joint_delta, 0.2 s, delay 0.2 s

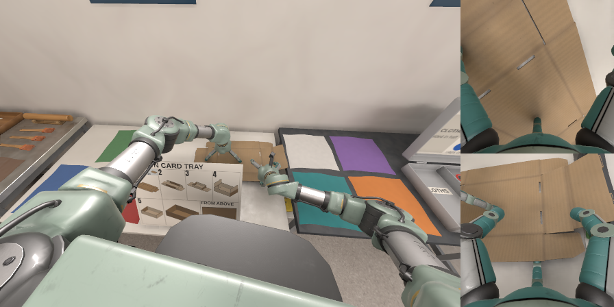R joints 50 27 -88 101 25 -76 -133, 560 -55 861, 73 17 -66, -22 -86 -46, 116, tips 0 -66 147, 57 33 147, -57 33 147. L joints 75 16 -117 54 88 -52 -104, 664 172 818, 34 5 -94, 93 12 35, 142, tips 0 109 127, 96 -55 128, -96 -55 128. Torso joints 473. Base. Head 12 50. Camera 100 16 1505, 63 13 -77, 21 -98 0

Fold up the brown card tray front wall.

R509499504504518492497499t500499500i501500500m500498500 L494485484488476493530500t500501500i500500500m504499502 B500500500 E500500
